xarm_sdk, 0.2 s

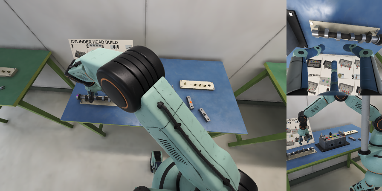R 392 498 131, 24 -2 -97, 41 91 9, 55, tips 0 -36 146, 31 18 147, -31 18 146. Base. Camera 38 215 736, 49 3 -87, 7 -100 0
arm.set_servo_cartesian([392.0, 498.4, 130.7, 174.9, 13.1, 154.8])
arm.set_gripper_position(331)
arm.move_thumb(0.0, -35.7, 146.2)
arm.move_index(31.0, 17.9, 146.6)
arm.move_middle(-30.6, 17.9, 146.2)
base.move(0.0, 0.0, 0.0)

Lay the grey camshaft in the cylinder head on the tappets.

arm.set_servo_cartesian([383.2, 540.5, 109.8, 172.7, 14.8, 151.3])
arm.set_gripper_position(332)
arm.move_thumb(0.0, -36.1, 146.2)
arm.move_index(31.0, 18.0, 146.5)
arm.move_middle(-31.1, 17.9, 146.2)
